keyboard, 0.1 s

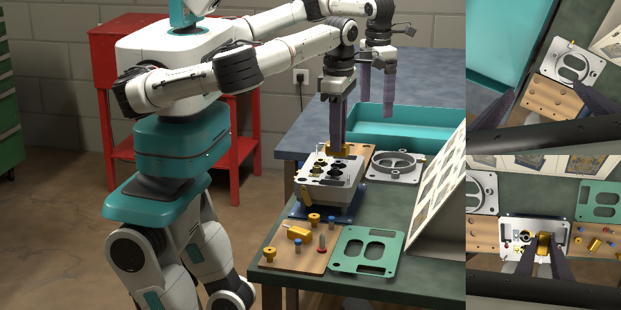R 215 632 1584, 0 100 0, -39 -1 -92, 27. L 355 646 1886, 0 100 0, 26 0 -97, 128. Base. Camera 794, -1 38 92, 100 4 0

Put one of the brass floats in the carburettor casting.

R> d6 f5 w21 x6
